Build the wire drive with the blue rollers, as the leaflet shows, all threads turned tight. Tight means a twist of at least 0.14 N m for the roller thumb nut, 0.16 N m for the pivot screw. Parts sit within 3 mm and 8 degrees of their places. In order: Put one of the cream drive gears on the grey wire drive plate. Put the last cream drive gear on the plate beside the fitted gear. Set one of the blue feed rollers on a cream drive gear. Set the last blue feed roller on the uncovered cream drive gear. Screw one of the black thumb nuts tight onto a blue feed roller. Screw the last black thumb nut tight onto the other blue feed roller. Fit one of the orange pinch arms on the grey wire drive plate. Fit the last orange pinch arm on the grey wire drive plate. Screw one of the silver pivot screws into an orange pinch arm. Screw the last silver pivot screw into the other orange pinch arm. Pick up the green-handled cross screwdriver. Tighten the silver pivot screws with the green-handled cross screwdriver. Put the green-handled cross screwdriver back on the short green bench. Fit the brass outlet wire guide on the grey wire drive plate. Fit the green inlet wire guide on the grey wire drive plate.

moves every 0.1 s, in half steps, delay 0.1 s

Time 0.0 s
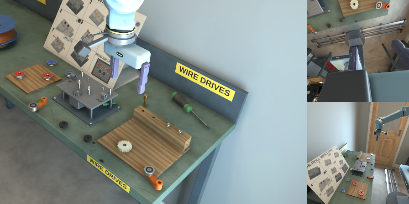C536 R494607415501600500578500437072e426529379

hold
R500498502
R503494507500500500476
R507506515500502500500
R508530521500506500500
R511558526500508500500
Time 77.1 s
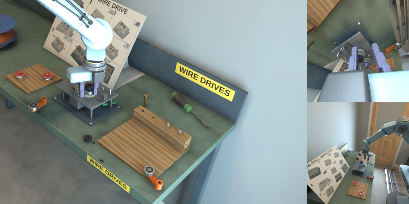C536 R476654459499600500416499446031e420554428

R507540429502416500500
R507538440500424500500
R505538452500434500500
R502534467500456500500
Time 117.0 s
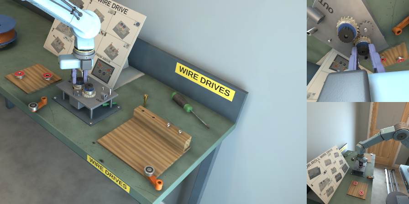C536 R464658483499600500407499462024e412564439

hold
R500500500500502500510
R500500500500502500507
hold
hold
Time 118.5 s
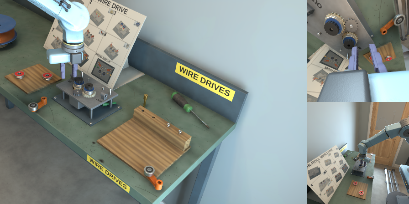C536 R454653481499600500412499453026e405557434

R428548485500476500500
R443546488500482500500
R464540491500488500500
R479532496500492500500
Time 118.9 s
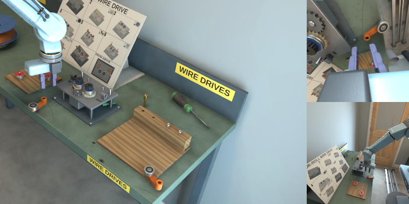C536 R438663478500600500421500439026e399556435

R491516498
hold
R500500500
hold
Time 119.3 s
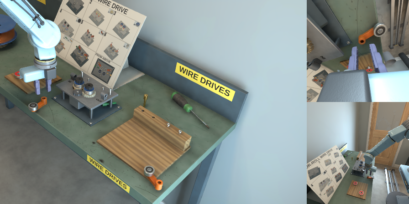C536 R435667477500600500423500436026e398557436

hold
hold
R500516500502498500500
R498532500502496498500
R498536500
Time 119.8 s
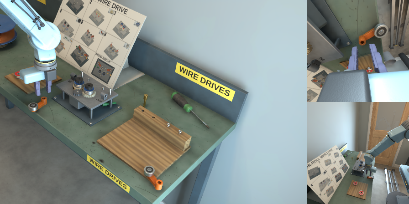C536 R436669477500600501424501435026e398557436

R498532502502498500500
R500526502
R500522500
R498510498
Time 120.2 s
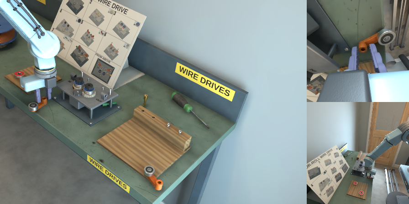C536 R435676477501600502425502434026e400561439

R497502496
hold
hold
R500500500500500500474
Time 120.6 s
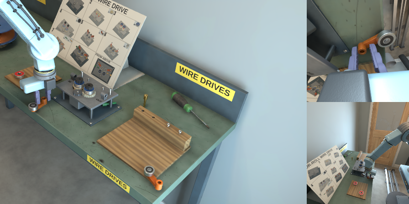C536 R435677477501600502425502434026e400562439

hold
hold
hold
hold
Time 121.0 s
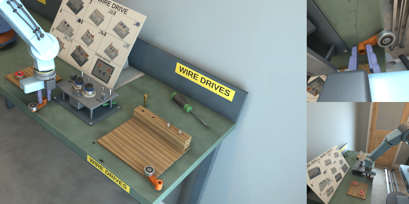C536 R435677477500600502425501434018e400562439

hold
R498486502500498500500
R498468509500494500500
R498448523498480500500
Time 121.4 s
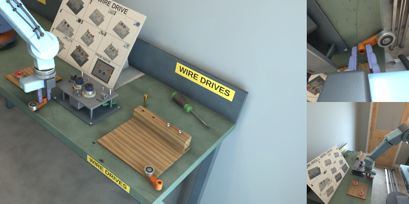C536 R435675477500600502426502433018e400561439

R501438538498464500500
R510432555500452500500
R523428567500444500500
R540432572498440500500
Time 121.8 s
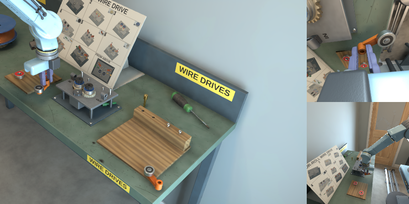C536 R435663485500600501443501418018e399557436

R554440569500440500500
R568456558500444500500
R576470545500446500500
R572496527500452500500
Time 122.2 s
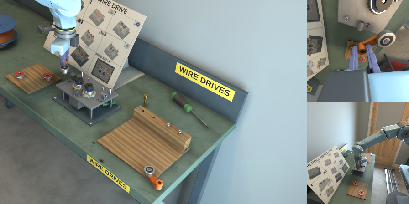C536 R449649500500600500489500401018e410561437

R563516512500462500500
R541528502500476500500
R520528496500488500500
R506518497
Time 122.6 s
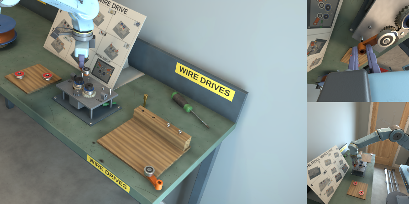C536 R460652503500600500514500401018e421569439

hold
R500500500500500500500
hold
hold
R500502498500498502500
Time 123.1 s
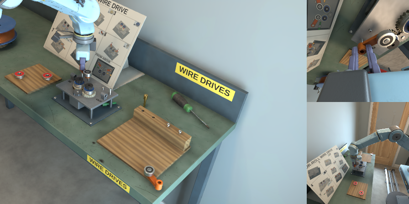C536 R461654502500600500515500401018e421570439

R500502498499496506500
R500502498
R500504500
R498504500
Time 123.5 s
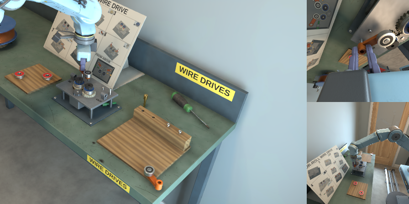C536 R461654502497600500517500401018e423570439

R500504500
hold
R500502500
R500504500
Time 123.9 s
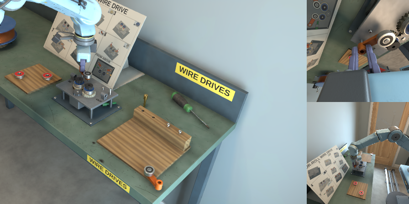C536 R461655502497600500517500401018e423571439

R500504500
R500504500
R500504498
R500508500
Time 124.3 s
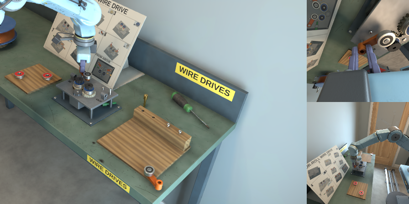C536 R461656502497600500517500401018e423571440

R500510500
R500512500
R500510498
R500510498500504500500
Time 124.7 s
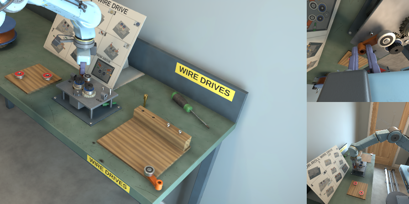C536 R460658502497600500517500401018e423572440

R500510500500508500500
R500508500
hold
R500502500
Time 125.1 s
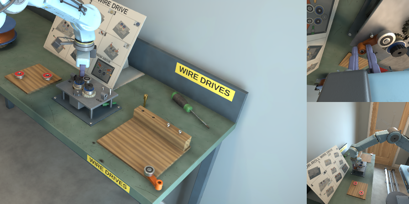C536 R461660502497600500513500401018e423573441

hold
R500502500
R500502500500500500510
R500502500500500500506
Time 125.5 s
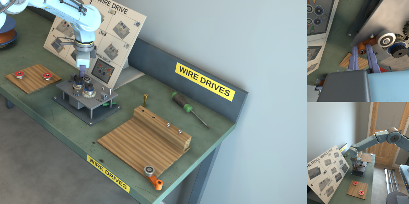C536 R461661502497600500513500401018e423573441

hold
R500500498
hold
hold
R500482500
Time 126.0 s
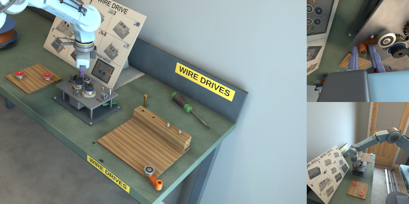C536 R461661502497600500513500401024e423573441

R504464497500500500503
R513448481500504500503
R527446460500506500500
R543452439500508500500
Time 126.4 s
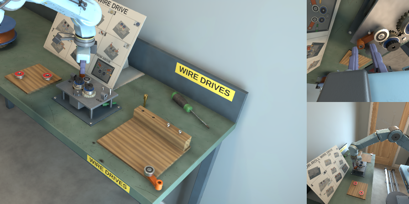C536 R462655501497600500512500401027e423570439

R556466420498512498500
R564480409498512498500
R566488406500512500500
R565498404500512500500
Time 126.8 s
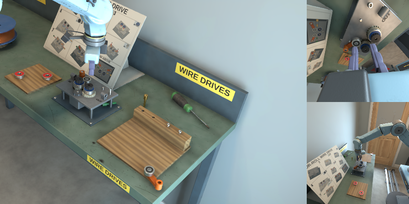C536 R473647484498600500505500400027e427559429

R564504407500512500500
R564508407500512500500
R565510404500512498500
R565514404500512498500
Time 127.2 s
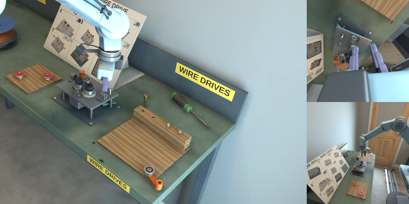C536 R487647464498600500496500400027e434554420

R563516405500514500500
R564518407498514500500
R564520407498512498500
R564522409500512500500
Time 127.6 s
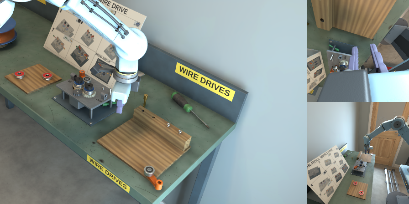C536 R501650443499600500486500401027e443553411

R564524407500512500500
R564526407500512498500
R562528407500512498500
R560530409500512500500
